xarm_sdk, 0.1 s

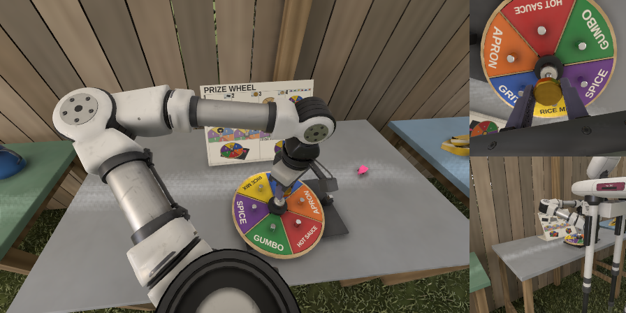R 494 -162 141, 0 0 -100, -60 80 0, 36. Base. Camera 249 -7 548, 68 -6 -73, -9 -100 0
arm.set_servo_cartesian([493.9, -162.0, 140.9, 180.0, 0.1, -142.9])
arm.set_gripper_position(282)
base.move(0.0, 0.0, 0.0)

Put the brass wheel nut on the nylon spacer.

arm.set_servo_cartesian([494.2, -160.0, 136.9, 180.0, -0.2, -142.1])
arm.set_gripper_position(196)
base.move(-0.1, -0.2, 0.0)
